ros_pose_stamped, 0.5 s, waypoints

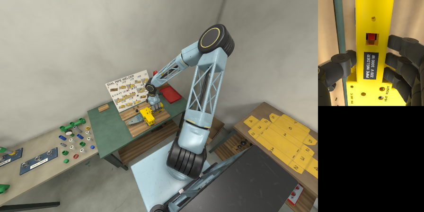R 579 -114 76, 0 -1 -100, -100 -4 0, 40, tips 0 -33 175, 30 31 178, 0 31 177, -30 31 178. Base. Camera 6 164 875, 55 -32 -77, -51 -86 0
pose: {position: {x: 0.5786, y: -0.1140, z: 0.0763}, orientation: {x: 0.723, y: -0.691, z: 0.003, w: 0.003}}
gripper: {position: 0.0400}
thumb: {thumb_x: 0.0000, thumb_y: -0.0327, thumb_z: 0.1753}
index: {index_x: 0.0303, index_y: 0.0307, index_z: 0.1777}
middle: {middle_x: 0.0000, middle_y: 0.0306, middle_z: 0.1774}
ring: {ring_x: -0.0303, ring_y: 0.0306, ring_z: 0.1779}
base: {forward: 0.0000, left: 0.0000, turn_left: 0.000}

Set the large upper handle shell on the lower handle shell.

pose: {position: {x: 0.5789, y: -0.1120, z: 0.0649}, orientation: {x: 0.722, y: -0.691, z: 0.010, w: 0.008}}
gripper: {position: 0.0249}
thumb: {thumb_x: 0.0000, thumb_y: -0.0092, thumb_z: 0.1676}
index: {index_x: 0.0303, index_y: 0.0180, index_z: 0.1741}
middle: {middle_x: 0.0000, middle_y: 0.0176, middle_z: 0.1736}
ring: {ring_x: -0.0303, ring_y: 0.0165, ring_z: 0.1740}
